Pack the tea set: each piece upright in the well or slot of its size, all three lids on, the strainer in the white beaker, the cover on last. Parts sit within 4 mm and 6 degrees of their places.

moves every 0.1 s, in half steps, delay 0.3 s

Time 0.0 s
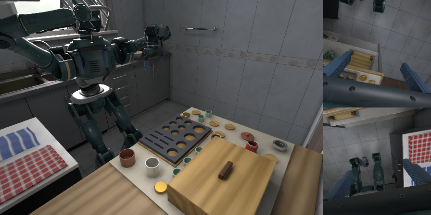C528 R426552438499600500438500421110e355510418 L487574509500600500563500578110e503530582

hold
Re505510493
Re511526482
Re515538475
R500500498e517540474
R500500498e520540476
Re520538480
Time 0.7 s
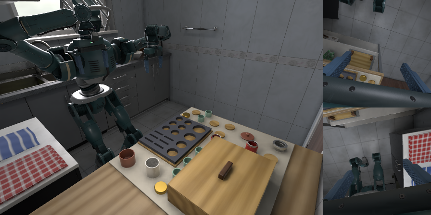C528 R427551438499600500438500421110e357515415 L487574509500600500563500578110e503530582

R500502500500502500500e523540481
Re523540483
R500500498e526540485
Re518532488
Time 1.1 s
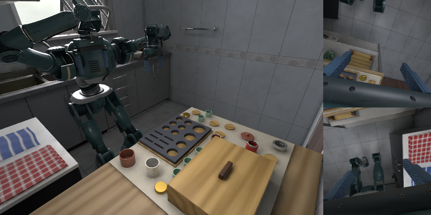C528 R427551438500600500438500421110e362524410 L487574509500600500563500578110e504530582

hold
hold
hold
R500524502e491504498
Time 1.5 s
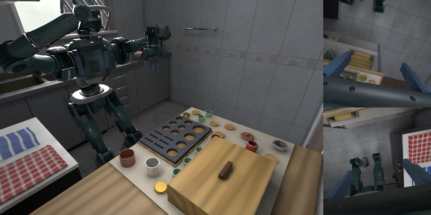C528 R427551438500600500438500421110e365530408 L487574509500600500563500578110e503530582

R500552500e481506498
R500576500e473508497
R500594500e476518494
R500600500e482534489
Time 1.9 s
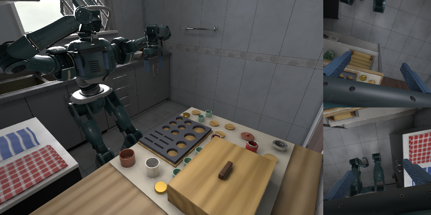C528 R427555438499600500438500421110e365530408 L487574509500600500563500578110e503530582

R502600500500500500500e492538489
R502600500
R500594500
R500576500
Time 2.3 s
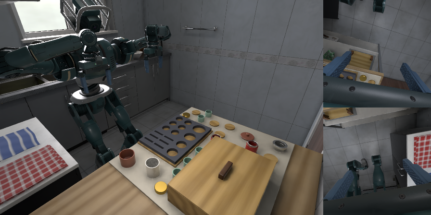C528 R427578438499600500438500421110e360537406 L487574509500600500563500578110e503530582

R500554498
R500528500
hold
R500500500
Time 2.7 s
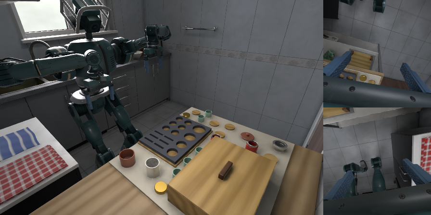C528 R426596438499600500438500421110e359544404 L487574509500600500563500578110e504530582

hold
R500498500
R500490500e500486500 L500492500e500492500
R500476500e500472500 L500476500e500478500
R500462500e500462500 L500462500e500464500
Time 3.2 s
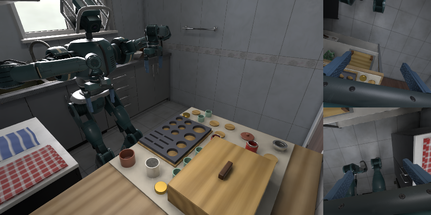C528 R426596438499600500438500421110e359545404 L487574509500600500563500578110e504530582

R500452500e500456500 L500452500e500456500
R500446500e500452500 L500446500e498452500
R500454500e500456500 L500454500e498456500
R500462500e500462500 L500462500e500462500
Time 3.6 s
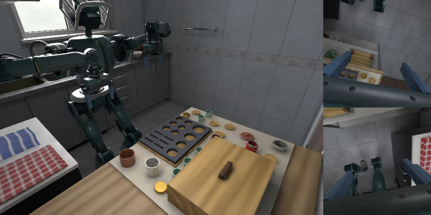C528 R426589438499600500438500421110e359537404 L487566509500600500563500578110e503523582

R500464500e500462500 L500464500e500462500
R500462500e500462500 L500460500e500460500
R500462500e500462500 L500462500e500462500
R500468500e500464500 L500468500e502464500
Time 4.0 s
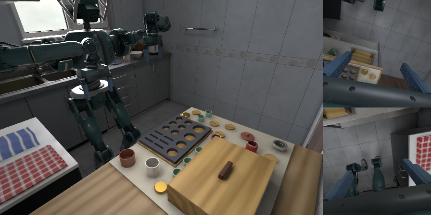C528 R426579438499600500438500421110e359528404 L487557509500600500563500578110e503513582

R500480500e500470500 L500480500e502470502
hold
hold
hold
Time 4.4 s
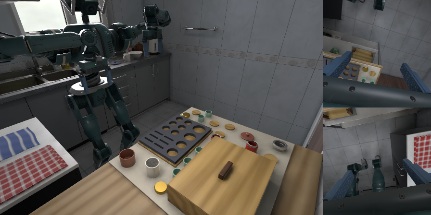C528 R426572438499600500438500421110e359520404 L487550509500600500563500578110e503505582

hold
hold
B501501498
B503504492
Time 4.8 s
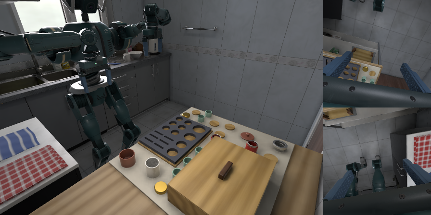C528 R426572438499600500438500421110e359520404 L487550509500600500563500578110e503505582

B507508482
B512512471
B516516462
B519520453
B523523445
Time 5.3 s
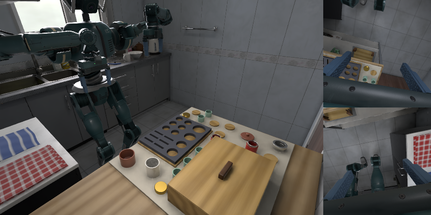C528 R426572437499600500435500424110e357520406 L489550506501600500566500576110e510505576

B526526438
B528528433
B530530428
B532531425
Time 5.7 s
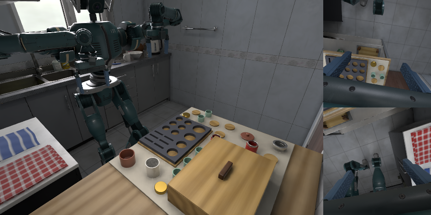C528 R424572434500600500425500434110e350520414 L496550491500600500576500565110e529505557

B534532421
B533532421
B533532422
B533531423
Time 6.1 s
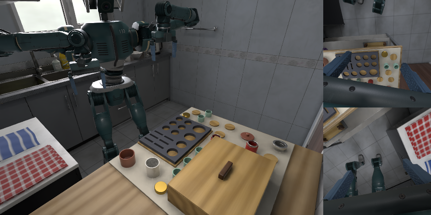C528 R419572429500600500412500453110e343520426 L503550469500600500589500546110e550505524

B532530426
B529529430
B526526437
B524523443
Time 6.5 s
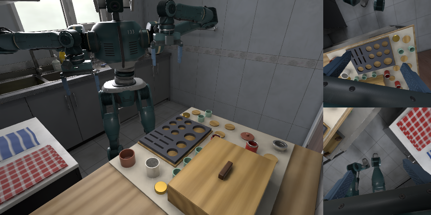C528 R414572425500600500403500475110e339520440 L505550444500600500597500523110e563505486

B521521450
B516518459
B513514468
B509509478
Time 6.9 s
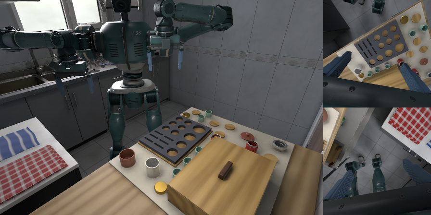C528 R408572422500600501400500494110e338520451 L501550424500600500600500505110e567505457

B505505488
hold
hold
hold
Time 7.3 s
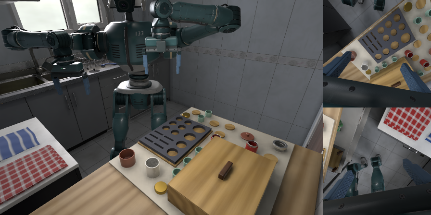C528 R406572421500600501400500503110e338520456 L499550415500600500600500496110e567505444

hold
hold
hold
L514506489500490500500
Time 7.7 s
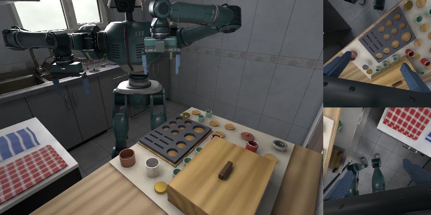C528 R406572422500600501400500503110e338520456 L498550415500600500600500496110e567505445

L530518476500480500482
L544546467500472500500
L551572461500466500469
L553586457500462500500
L551588457500464500468
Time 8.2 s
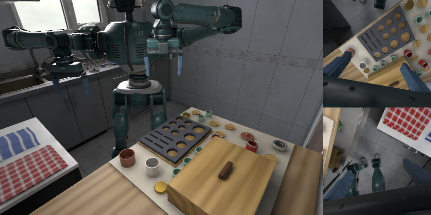C528 R406572422500600501400500503110e338520456 L502552412500600500600500503105e569507445

L551588459500466500500e516532509
L551590461500466500479e511530506
L548590462498466500500e511532506
L548592462498466500500e506534501
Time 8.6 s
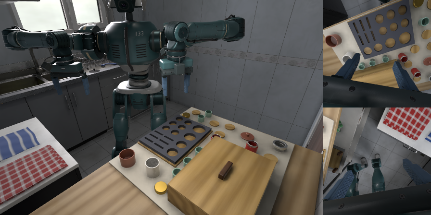C528 R406572422500600501400500503110e338520456 L514572402500600500595500533064e575517448

L548592462500468500500e501534496
L546590462500470500500e496530493
L544592465500470500500
L538588468498474500500
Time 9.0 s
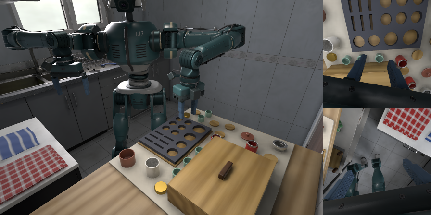C528 R406572422500600501400500503110e338519456 L525592394500600500583500556048e576525448

L526572478498482498500
L514552489498490498500
L505526495
L502508498500498500500
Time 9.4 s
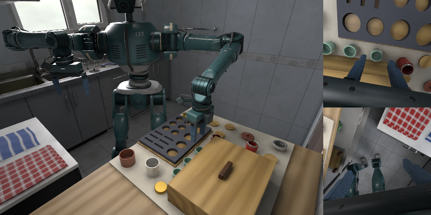C528 R406572422500600501400500503110e339520456 L535612387500600501570500572048e574532445

hold
hold
hold
L500508500
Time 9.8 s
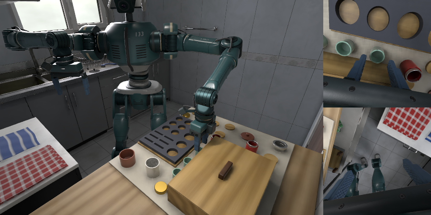C528 R406572422500600501400500503110e339520456 L536617386500600500567500574048e574533445

L498518500
L498530500500502500500
L500536500
L502528502
L500512500498500500483
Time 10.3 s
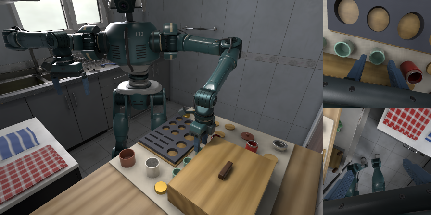C528 R406572422500600501400500503110e339520456 L536619386500600500567500574048e573534444

hold
hold
hold
hold
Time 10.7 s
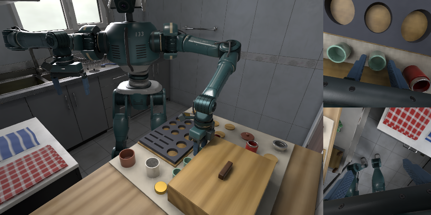C528 R406572422500600501400500503110e339520456 L536624386500600500568500574048e572537444

hold
hold
hold
L500496500
L497474505500502500493
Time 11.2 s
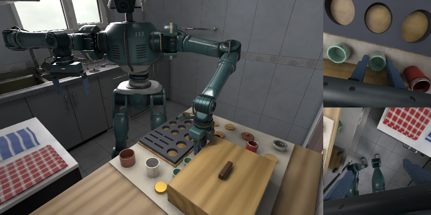C528 R406572422500600501400500503110e339520456 L536624386500600500568500574036e573537444

L489452515500506500500
L471446540500518500504
L452454569502532500500e520474520
L443472583502538500500e514482520
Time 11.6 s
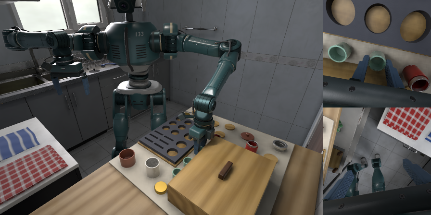C528 R406572421500600501400500503110e339520456 L535621387500600499569501573036e574534445

L440490585502540500500e508492511
L440504585502540500500e503500504
L443510581500538500500e497502496
L457518562500528502500
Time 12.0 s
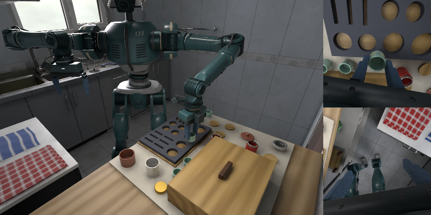C528 R406572422500600501400500503110e338520456 L524612402500600499584500555036e577531449

L473520538502518502500
L487516517
L497506505500502500500
hold
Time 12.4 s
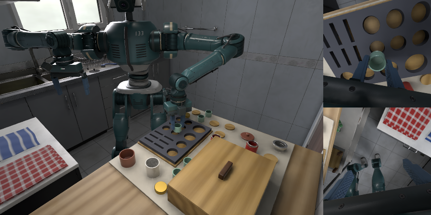C528 R406572422500600501400500503110e338519456 L514615417500600500595500532036e576532448

hold
hold
L500502500
L500504500
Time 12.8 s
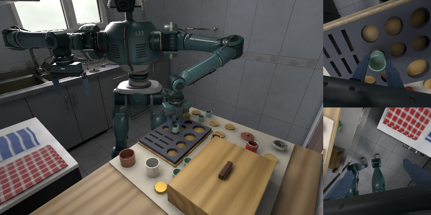C528 R406572422500600501400500503110e338519456 L513616418500600500595500530036e576532448

L500508500
L500510500
L500510500
L500510500
L500510500
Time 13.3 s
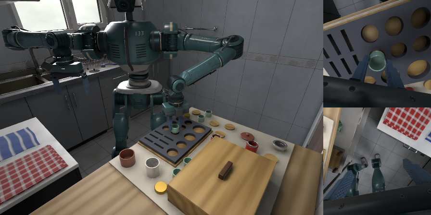C528 R406572422500600501400500503110e338519456 L513617418500600500595500530036e576533448

L500508500
L500508500
L500510500
L500510500
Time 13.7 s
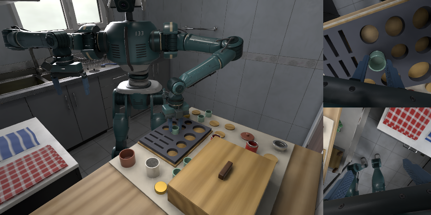C528 R406572422500600501400500503110e338519456 L513619418500600500595500530036e576534447

L500508500
L500504500
hold
L500500500
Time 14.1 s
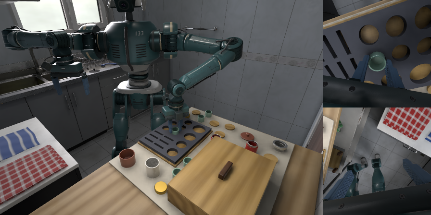C528 R406572422500600501400500503110e338519456 L513621418500600500595500530036e575535447

hold
L500500500500500500510
L500500500500500500506
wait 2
L500496500
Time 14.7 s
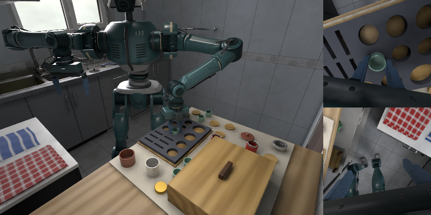C528 R406572422500600501400500503110e338519456 L513622418500600500595500530041e575535447

L502474498
L502452487500496500500
L508450458500486500500
L514458426500476500504
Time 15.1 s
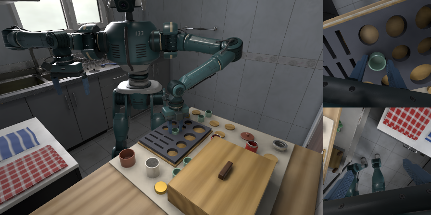C528 R406572422500600501400500503110e338519456 L513620418500600500595500530042e576534447

L516476407500470500500e479486478
L519494400500468500500e469496465
L518504396500468500500e464504462
L519512398500468500500e459508459
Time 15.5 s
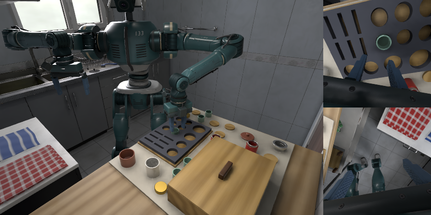C528 R406572422500600501400500503110e339519456 L515611407500600500591501542046e575531447

L519520402500468500500
L517524411500470500503
L513526432498480498500
L508526460498488498500
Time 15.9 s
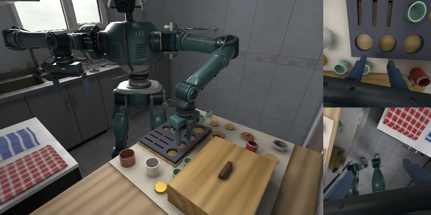C528 R406572422500600501400500503110e339520456 L520613382500600501576500566046e565532436

L505516483
hold
hold
hold
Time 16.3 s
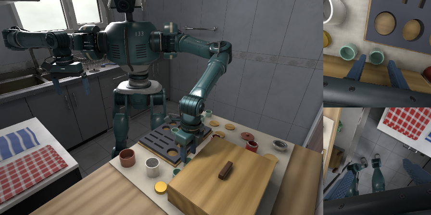C528 R406572422500600501400500503110e339520456 L522618372500600500568500574049e559536432

hold
L500508500
L500518500500498500500
L498528500
L500532500
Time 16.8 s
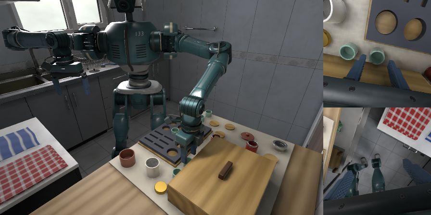C528 R406572422500600501400500503110e339520456 L522618371500600500568500573049e559536432

L500522500
L500512500
hold
hold
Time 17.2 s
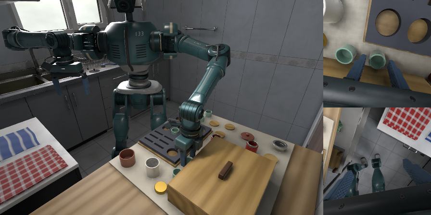C528 R406572422500600501400500503110e339520456 L522623371500600500567500574049e558539431

L500498500500500500482
hold
L500500500
hold
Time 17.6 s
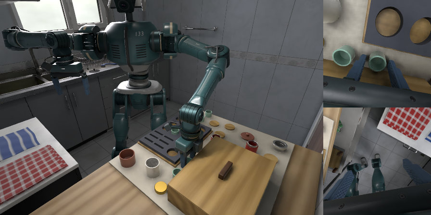C528 R406572422500600501400500503110e339520456 L522625371500600500567500574048e557539431

L500496502
L501478506500502500493
L501456516500504500504
L501448545500512500500
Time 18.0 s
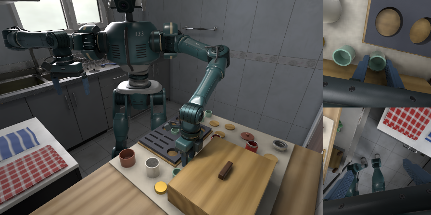C528 R406572422500600501400500503110e339520456 L522625372500600500567500574036e557539431

L500452573500520500500
L501466589500524500500
L501476598502526500500e552478547
Re500498500 L500486600502526500500e546484548
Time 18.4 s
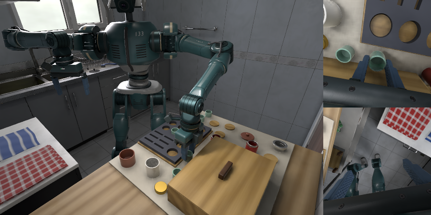C528 R406572422500600501400500503110e339520456 L522615378500600499572500569036e566533437

L500492600502526500500e542492549
L502500602502526500500e541500551
L501502600502528500500e536500550
L501512598502526500500e532506547
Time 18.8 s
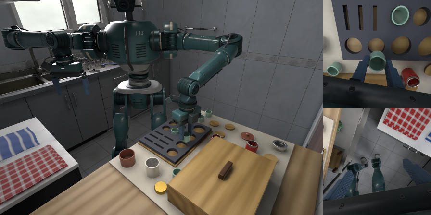C528 R406572422500600501400500503110e338520456 L522611400500600499584500554036e577530448

L501518587502522500500e526508540
L500524563502516500500
L501528535500510500500
L501520514
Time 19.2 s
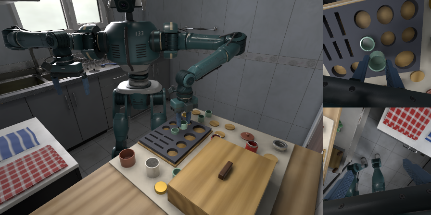C528 R406572422500600501400500503110e338520456 L522612421500600500593500537036e583531459

hold
hold
hold
hold
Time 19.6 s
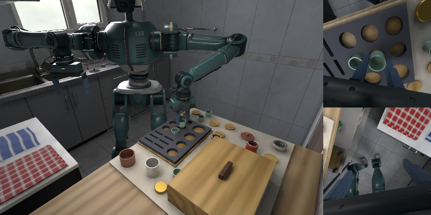C528 R406572422500600501400500503110e338519456 L522616428500600500595500530036e584532460

L500504498502500502500
L500508498
L500510500
L500510502
L500510500
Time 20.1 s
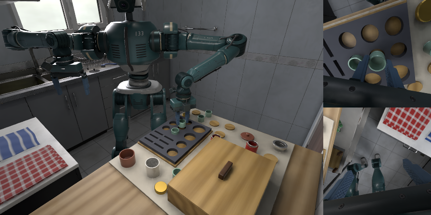C528 R406572422500600501400500503110e339519456 L522617428499600501595500531036e584533460

L500510500
L500510500
L500508500
L500508500
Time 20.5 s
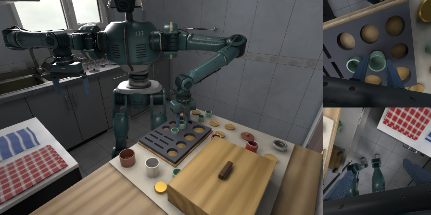C528 R406572422500600501400500503110e339519456 L522619428499600501595500531036e584534459

L500508500
L500510500
L500508500
hold
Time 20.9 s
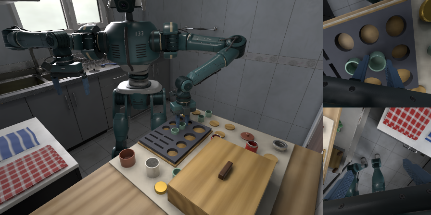C528 R406572422500600501400500503110e339519456 L522621428499600501595500531036e583534459

hold
L500500500500500500510
L500500500500500500506
hold
hold
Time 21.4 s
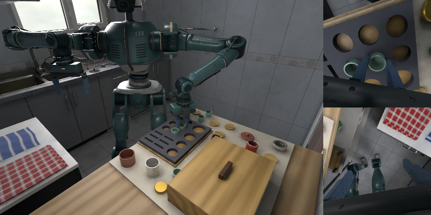C528 R406572422500600501400500503110e339519456 L522622428499600501595500531036e583535458

L500496498
L499474496
L497452486500496500500
L491448457500486500500
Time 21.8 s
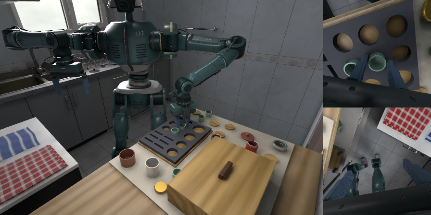C528 R406572422500600501400500503110e339519456 L522622428499600501595500531042e583535458

L487458423500476500503
L483472405500470500500e463482446
L482482400500468500500
L481490396500466500500
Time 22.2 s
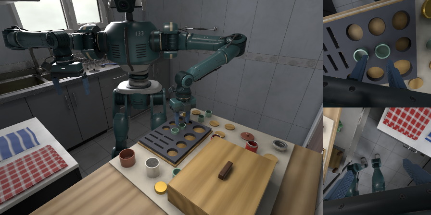C528 R406572422500600501400500503110e339519456 L520612418499600500592500540045e581531455

L484498397500466500503
L484502397498466498500
L484504399498468498500
L484508397498468500500
